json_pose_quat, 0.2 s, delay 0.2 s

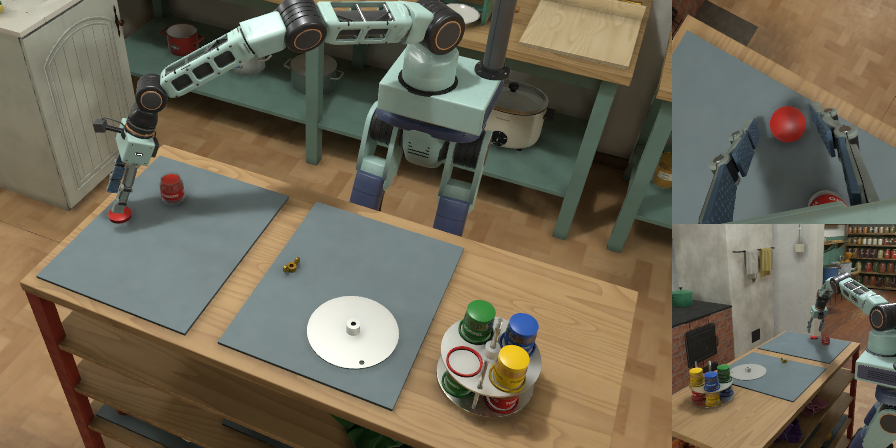R 594 -558 873, 30 -30 -91, -71 -71 0, 67. Base. Camera 1588 405 1999, -68 -28 -68, -40 91 3
{"arm": {"position": [0.594, -0.558, 0.873], "rotation": [0.082, 0.902, -0.374, 0.201], "gripper": 0.067}, "base": [0.000, 0.000, 0.000]}

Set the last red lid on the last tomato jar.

{"arm": {"position": [0.595, -0.558, 0.839]}}
